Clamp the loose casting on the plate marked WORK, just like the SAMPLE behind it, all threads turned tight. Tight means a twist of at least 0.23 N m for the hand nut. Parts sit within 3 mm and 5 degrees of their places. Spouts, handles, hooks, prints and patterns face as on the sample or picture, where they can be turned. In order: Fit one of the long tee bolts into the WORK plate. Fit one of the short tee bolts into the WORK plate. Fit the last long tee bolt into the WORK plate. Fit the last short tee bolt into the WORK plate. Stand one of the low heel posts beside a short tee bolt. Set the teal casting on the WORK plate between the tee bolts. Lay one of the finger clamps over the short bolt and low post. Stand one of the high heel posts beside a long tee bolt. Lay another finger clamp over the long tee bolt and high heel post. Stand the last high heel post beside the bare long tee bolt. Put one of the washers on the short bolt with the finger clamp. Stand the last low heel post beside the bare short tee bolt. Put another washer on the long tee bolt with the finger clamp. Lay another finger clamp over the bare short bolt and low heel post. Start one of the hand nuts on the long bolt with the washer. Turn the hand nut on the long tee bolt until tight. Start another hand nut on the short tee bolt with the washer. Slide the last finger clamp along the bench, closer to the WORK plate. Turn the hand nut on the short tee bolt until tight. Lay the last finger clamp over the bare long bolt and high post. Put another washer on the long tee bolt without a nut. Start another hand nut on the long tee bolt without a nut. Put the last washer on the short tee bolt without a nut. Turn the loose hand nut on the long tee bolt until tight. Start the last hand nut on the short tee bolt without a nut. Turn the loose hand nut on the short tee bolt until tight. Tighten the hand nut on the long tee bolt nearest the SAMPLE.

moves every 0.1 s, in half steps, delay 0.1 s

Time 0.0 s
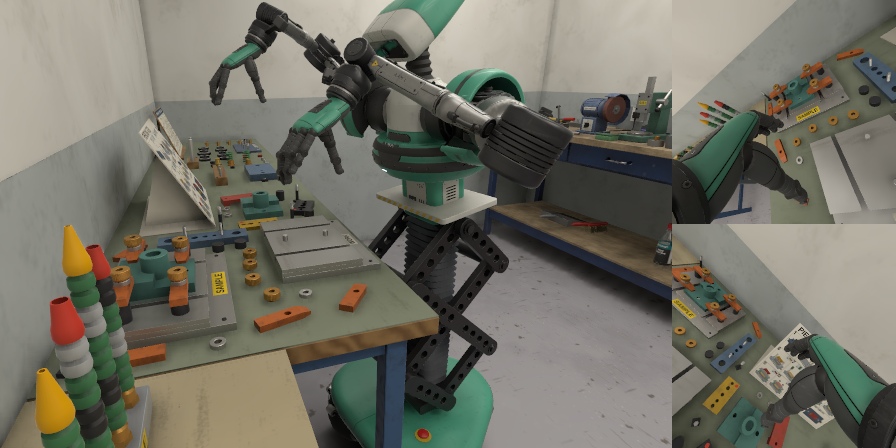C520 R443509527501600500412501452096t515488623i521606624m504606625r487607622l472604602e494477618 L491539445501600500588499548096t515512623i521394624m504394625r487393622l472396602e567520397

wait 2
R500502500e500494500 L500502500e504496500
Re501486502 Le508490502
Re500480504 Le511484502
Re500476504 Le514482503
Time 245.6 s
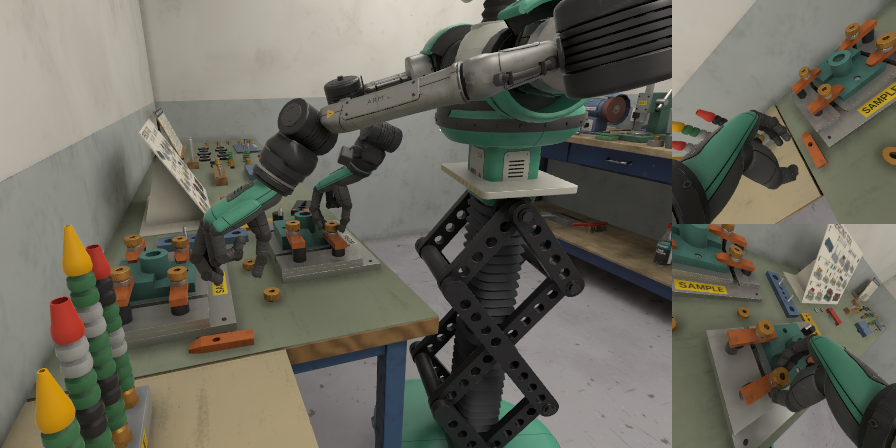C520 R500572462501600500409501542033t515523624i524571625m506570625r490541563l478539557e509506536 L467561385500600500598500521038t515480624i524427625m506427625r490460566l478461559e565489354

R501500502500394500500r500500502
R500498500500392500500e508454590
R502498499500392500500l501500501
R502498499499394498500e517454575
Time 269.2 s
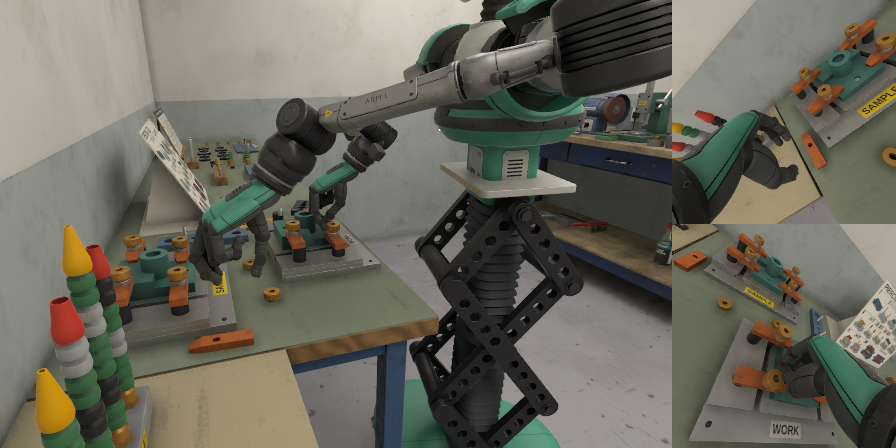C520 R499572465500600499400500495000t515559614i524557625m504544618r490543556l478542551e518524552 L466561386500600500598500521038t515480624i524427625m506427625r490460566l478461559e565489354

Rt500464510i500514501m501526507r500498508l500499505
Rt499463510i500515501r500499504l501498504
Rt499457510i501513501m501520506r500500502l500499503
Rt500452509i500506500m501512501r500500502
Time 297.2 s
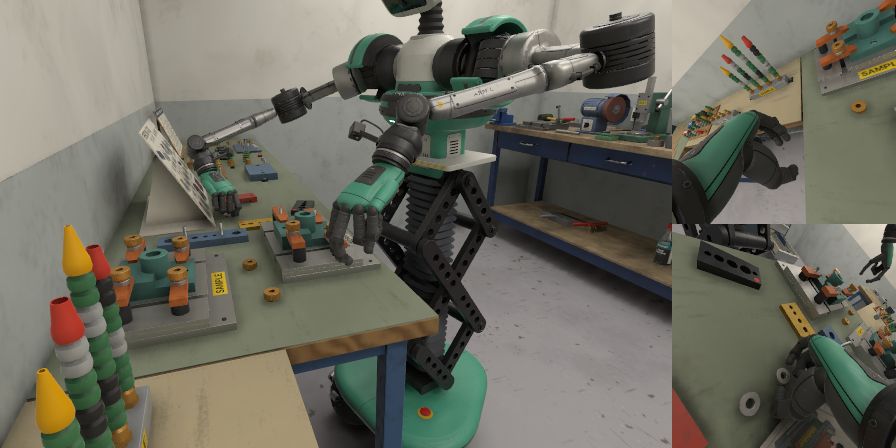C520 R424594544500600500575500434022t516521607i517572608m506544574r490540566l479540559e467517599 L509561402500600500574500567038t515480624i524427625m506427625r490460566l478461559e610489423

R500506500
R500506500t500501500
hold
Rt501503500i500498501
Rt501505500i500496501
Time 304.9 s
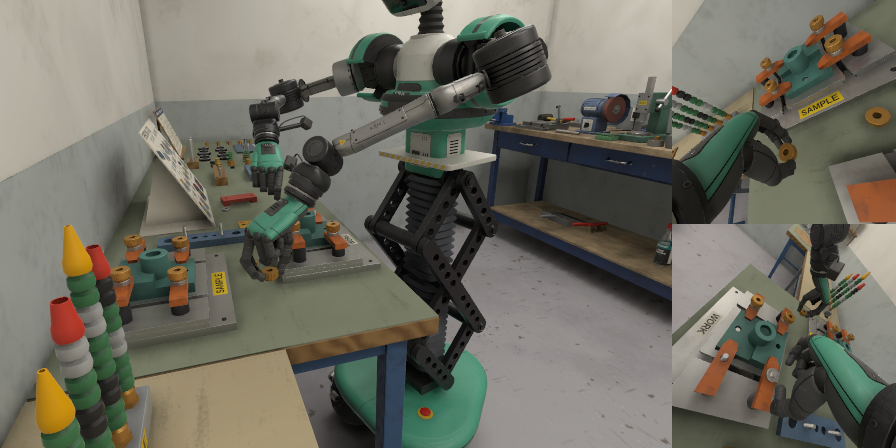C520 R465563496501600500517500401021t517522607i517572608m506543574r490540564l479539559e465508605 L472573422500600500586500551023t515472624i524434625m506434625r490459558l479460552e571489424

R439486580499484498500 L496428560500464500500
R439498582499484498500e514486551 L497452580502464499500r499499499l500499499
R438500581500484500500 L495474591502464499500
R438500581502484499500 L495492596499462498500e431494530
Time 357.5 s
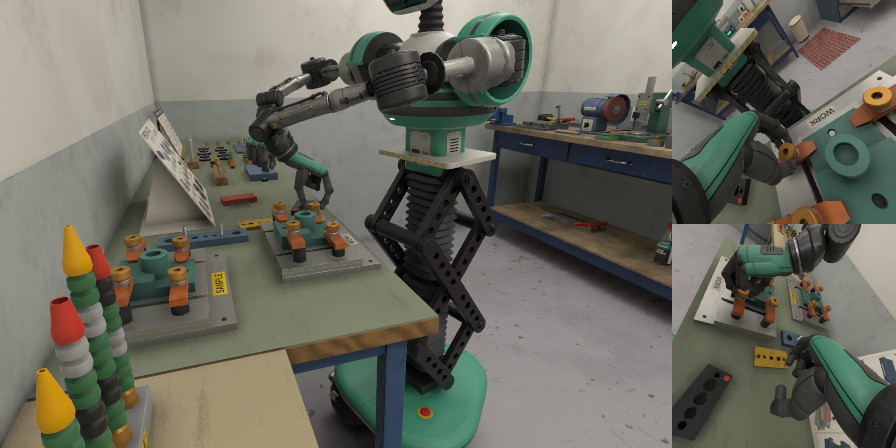C520 R456560545501600499486499401019t516523607i517571608m506544574r490540566l478539559e488492645 L489571499501600501402501480022t515472624i524434625m506434625r490458556l478458551e530497458

L502500499498520501500t500501500i500499500m500499500
Lt500501500i500499500m500498500
Lt500502500i500498500m500498500
Lt500502500i500497500m500498500
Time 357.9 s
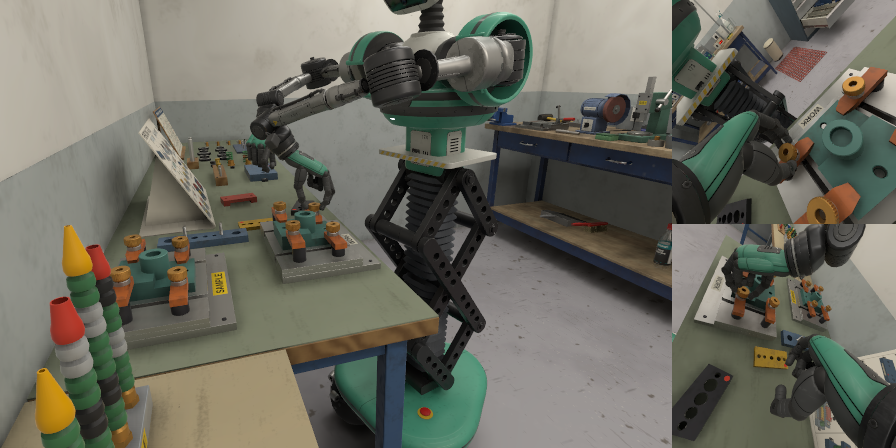C520 R456560545501600499486499401019t516523607i517571608m506544574r490540566l478539559e488492645 L489571499501600500400501494026t515474624i525433625m506432625r490458556l478458551e529497459

Lt500503500i500497500m500497500
Lr500502502l500501501
L500498500498494501500r500502506l501502505
L502500499500476500500t500501500i499500500l500501504
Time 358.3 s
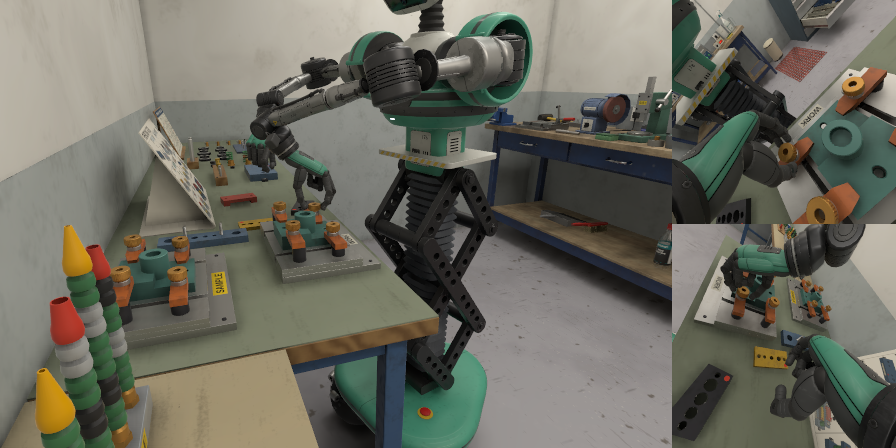C520 R456560545501600499486499401019t516523607i517571608m506544574r490540566l478539559e488492645 L489571499500600500400500492032t515476624i525430625m506429626r490459558l478459553e529497459

L502500499500452500500i499500500l501502504e514502474
L502500499500424500500r500500502l501502503
L500500500500406500500r500500502l501501503e541506442
L500500500501400502500r500500502
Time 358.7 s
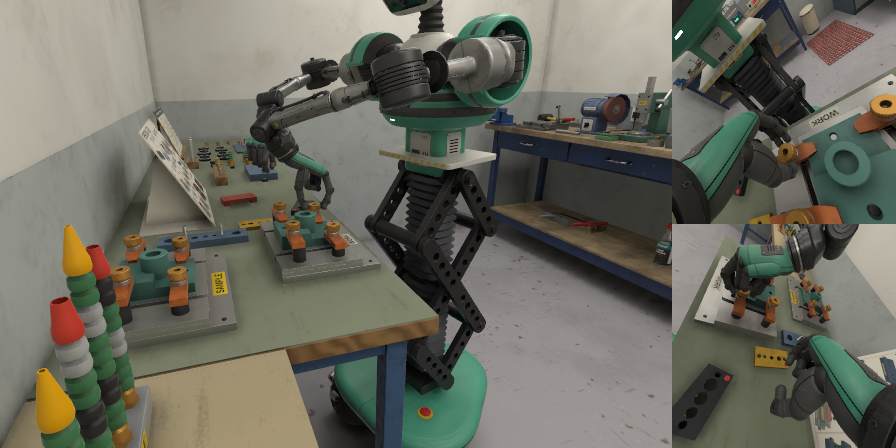C520 R456560545501600499486499401019t516523607i517571608m506544574r490540566l478539559e488493645 L489571499501600499417500444032t515477624i524430625m506429626r490460563l479461557e535498450

L502500499501398502500r500500502l500500502e561498432
L503500501501398502500r500500502
L500498500501398502500r500500502l500500501e570488438
L500500500501398502500
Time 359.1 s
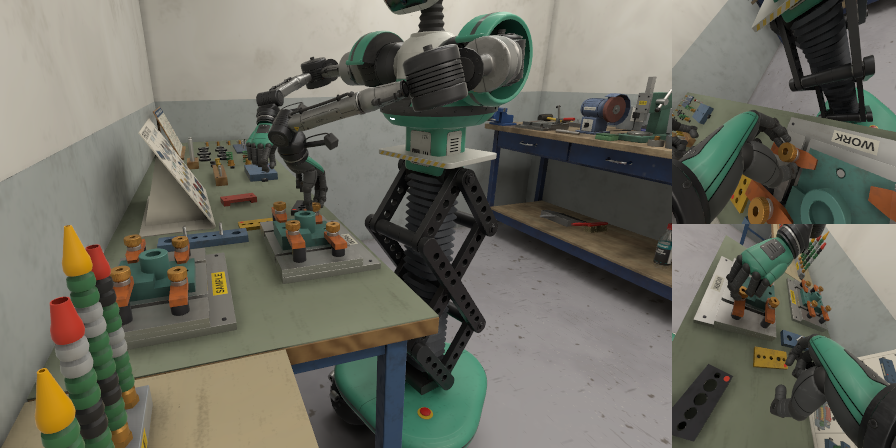C520 R456560545501600499486499401019t516523607i517571608m506544574r490540566l478539559e488492645 L489571499501600499479499402032t515477624i524430625m506429626r490460565l479461559e548497437

L500498500501402502500e562472455
L501498502502412503500e544454469
L501498502502420503500e524432485
L500500500501432502500
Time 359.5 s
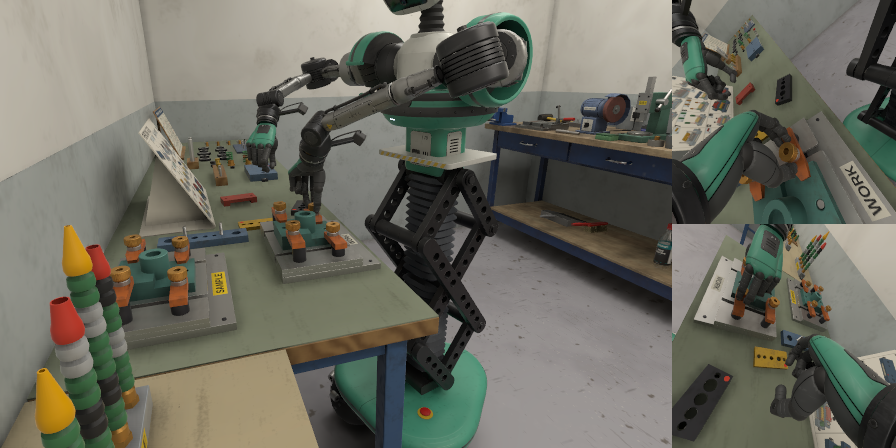C520 R456560545501600499486499401019t516523607i517571608m506544574r490540566l478539559e488493645 L489571499501600499545499411032t515477624i524430625m506429626r490460566l479461559e558487430

L498498501501448502500
L499498503500458500500e479428526
L503500501502462499500
L503500501502462499500
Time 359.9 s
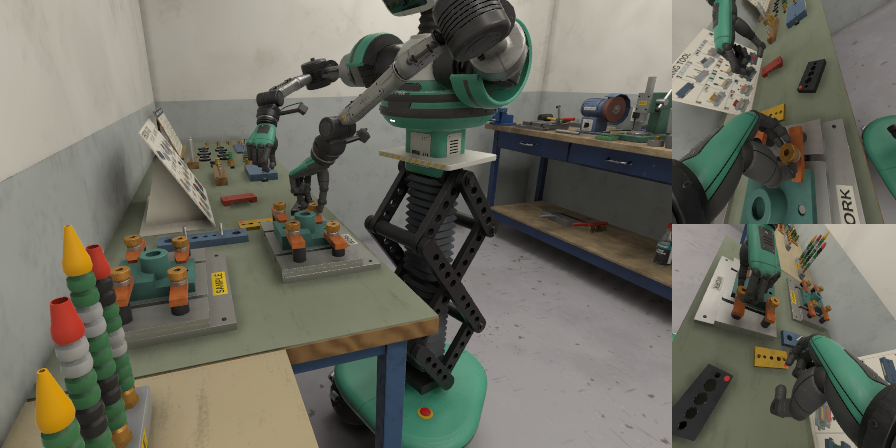C520 R456560545501600499486499401019t516523607i517571608m506544574r490540566l478539559e488493645 L489571499500600499570499429032t515477624i524430625m506429626r490460566l479461559e556476433

L501500502500454500500
L500500500498434501500
L498498497499414503500e514580484
L498498497499402503500
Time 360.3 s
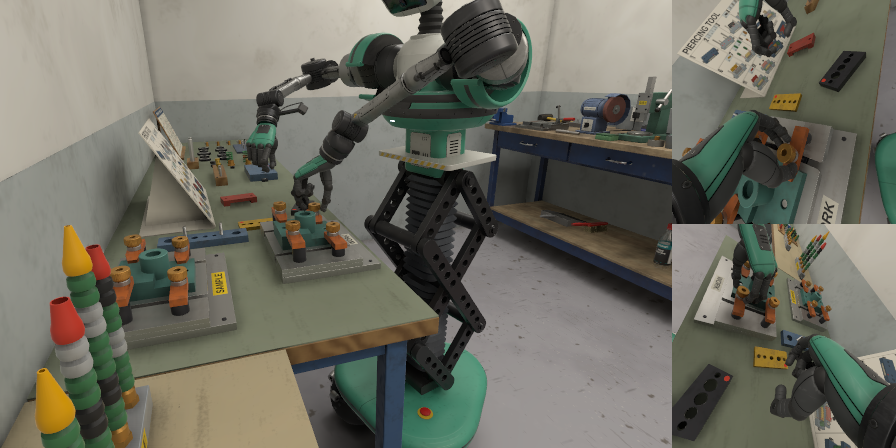C520 R456560545501600499486499401019t516523607i517571608m506544574r490540566l478539559e488493645 L490572499501600499593498463032t515477624i524430625m506429626r490460566l479461559e558483430

L497498499501398502500e464550521
L498502501501398502500
L498500501498398501500e434544550
L500502500499398498500
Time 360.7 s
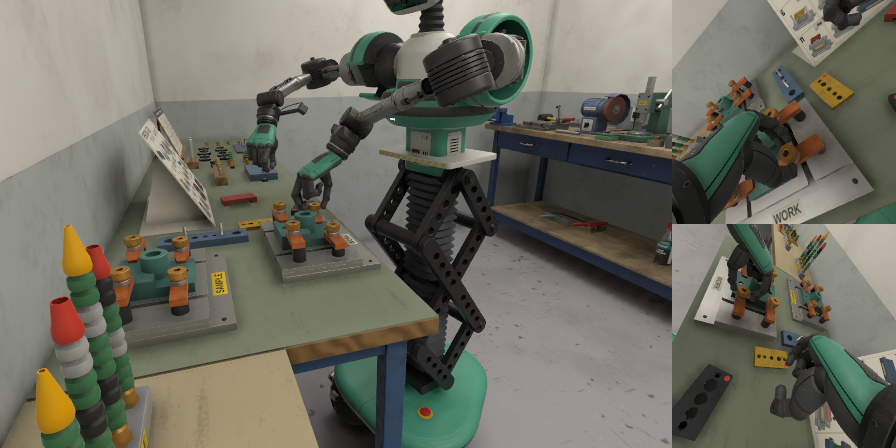C520 R456560545501600499486499401019t516523607i517571608m506544574r490540566l478539559e488493645 L489571499500600501589500546033t515477624i524430625m506429626r490460566l479461559e549498436

L500500500499398498500e439548563
L503500501499398498500e441532567
L503500501499400498500e449522564
L501500502499418498500e463516553
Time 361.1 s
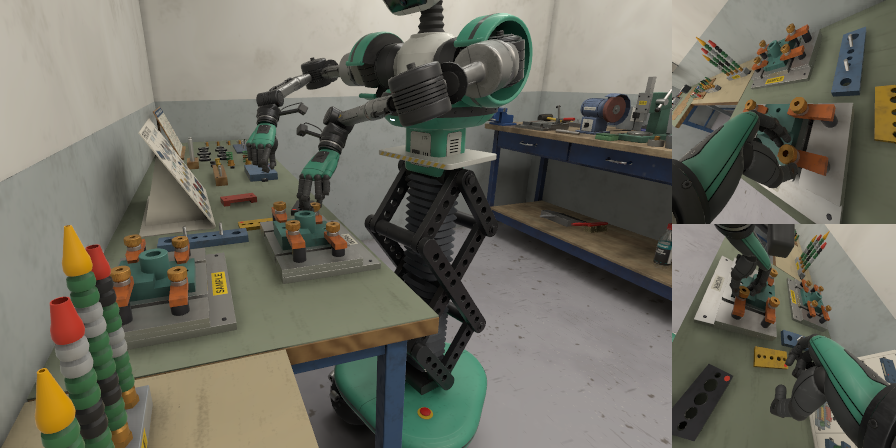C520 R456560545501600499486499401019t516523607i517571608m506544574r490540566l478539559e488493645 L489571498500600500533500594033t515477624i524430625m506429626r490460566l479461559e537505449

L501502502499442498500t500497500i500503500m500503500e473500536
L503500501499466498500t500495500i500505500m500506500e481488522
L502498499500482500500t500495500i500505500
Lt500495500i500505500m500506500e496494505
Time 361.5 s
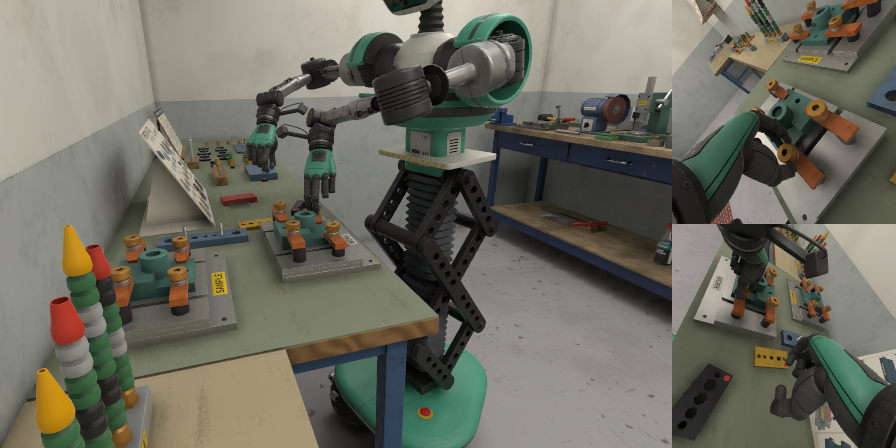C520 R456560545501600499486499401019t516523607i517571608m506544574r490540566l478539559e488493645 L489571498500600500503500600025t515474625i524434625m506434626r490460566l479461559e533505454

L500500500t500501500i500505500m500501500
Lt500496499i500501500m500502499
Lt501491498i499502499m500503498r500500498l500499499
Lt501489498r500500497l501500497
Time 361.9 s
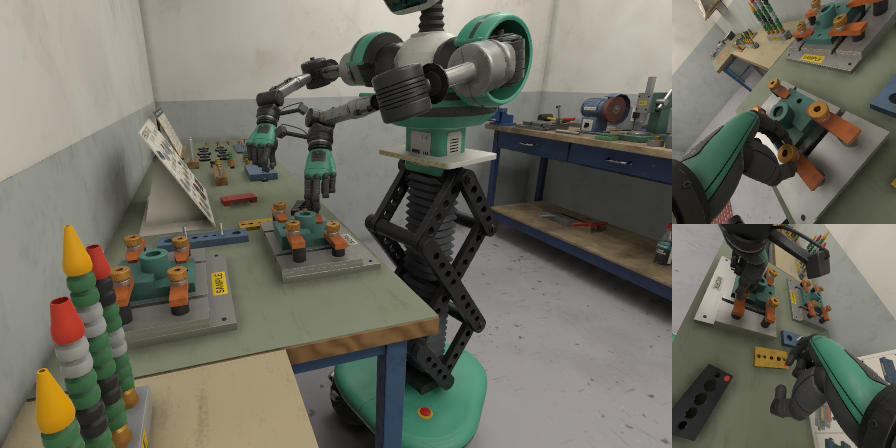C520 R456560545501600499486499401019t516523607i517571608m506544574r490540566l478539559e488492645 L489571498500600500503500600024t515474625i524435626m506435626r490460566l479461559e533504454

Li499503499m500504499l501500497e503514501
Li500505499m500505499r500500497l501500497e507526500
L502500499500502500500t501491498m500506498r500500497
L499500498500518500500t501490498l500500498
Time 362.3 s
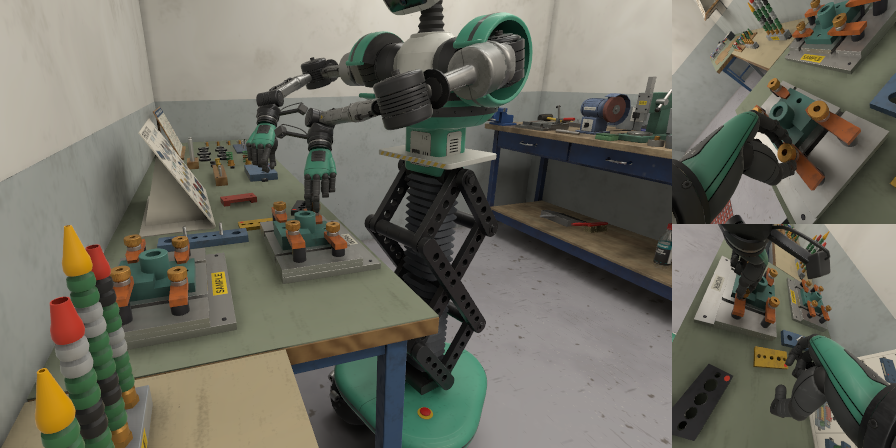C520 R456560545501600499486499401019t516523607i517571608m506544574r490540566l478539559e488492645 L489571499500600500504500600023t515473625i524435626m506435626r490460562l479461556e534507454

L498498497499542498500r500500497l500500498
L498498497499568498500t500489497l500499498e516462466
L499500498500590500500r500499497l500499498
L499500498500600500500t500487497i499505498m500506498l500499498
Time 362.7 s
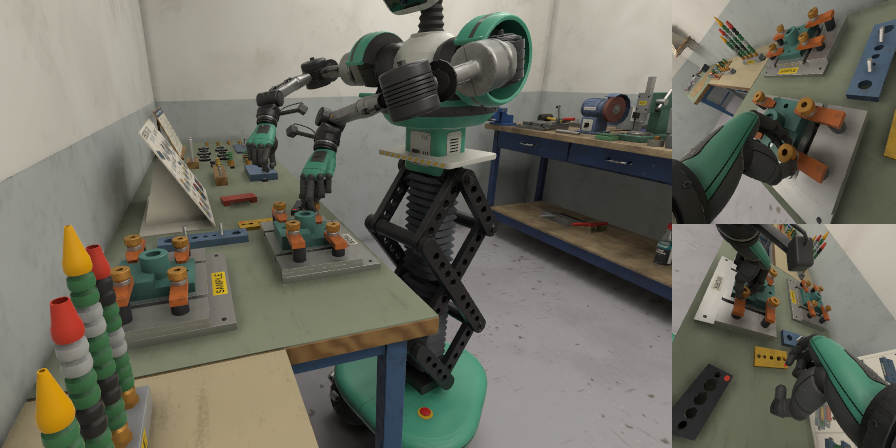C520 R456560545501600499486499401019t516523607i517571608m506544574r490540566l478539559e488492645 L489571498501600500549500587023t516473625i524436626m506435625r491460558l479460553e538500447

L499500498500602500500
L499500498500602500500r499499499l500499499
L498500501500602500500t499487497r499499499
L498500501500602500500e561458454
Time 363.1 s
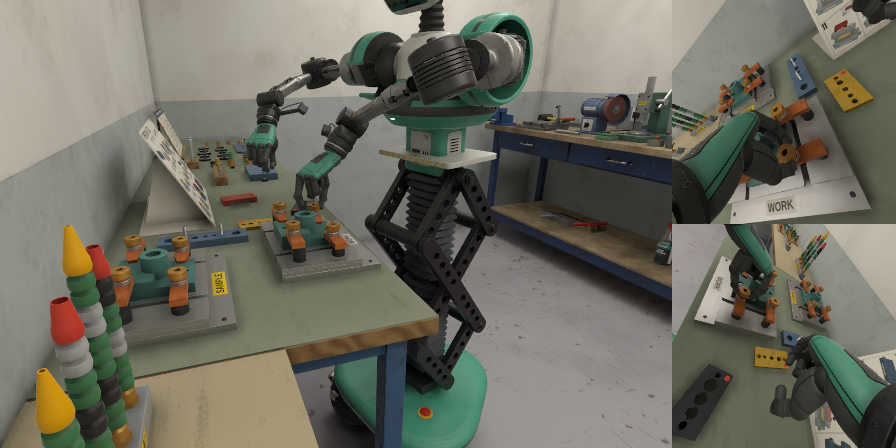C520 R456560545501600499486499401019t516523607i517571608m506544574r490540566l478539559e488492645 L489572498501600499592499538022t516473625i524436625m506435625r490459557l479459552e547495438

L500500500502602499500
L500500500502602499500r500499499l500499499e532444484
L501500502502600499500
L500500500503572501500e485422521
